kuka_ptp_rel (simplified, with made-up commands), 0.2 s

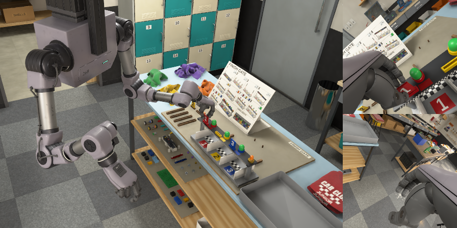R joints 9 18 125 16 -96 10, 480 -331 324, 0 0 -100, 100 0 0, 43, tips 15 18 124, 23 76 125, 5 76 125, -11 40 65, -27 38 59. L joints -2 11 104 -24 -83 60, 434 424 192, 2 6 -100, -52 -85 -6, 19, tips 15 -30 124, 22 -64 125, 5 -63 125, -11 -40 65, -27 -38 59. Torso joints 783. Base. Camera 979 -952 1203, -40 72 -57, 86 51 4

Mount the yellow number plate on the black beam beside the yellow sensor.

R: PTP_REL {A1 -0.13, A2 -0.02, A3 0.12, A4 -0.01, A5 -0.03, A6 0.03}
R: GRIP(42.3)
L: PTP_REL {A1 -1.36, A2 3.98, A3 4.38, A4 3.67, A5 -3.43, A6 0.21}
